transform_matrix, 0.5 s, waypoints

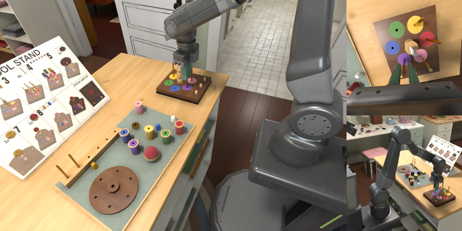R 486 -124 90, 0 0 -100, -18 -98 0, 17. Base. Camera 225 498 541, 34 -62 -71, -90 -42 -6
matrix: 0.983 -0.185 0.001 0.486 -0.185 -0.983 -0.002 -0.124 0.002 0.001 -1.000 0.090; gripper: 0.017
base: 0.000 0.000 0.000

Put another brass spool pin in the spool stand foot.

matrix: 0.983 -0.184 0.004 0.500 -0.184 -0.983 -0.001 -0.081 0.004 0.000 -1.000 0.168; gripper: 0.022
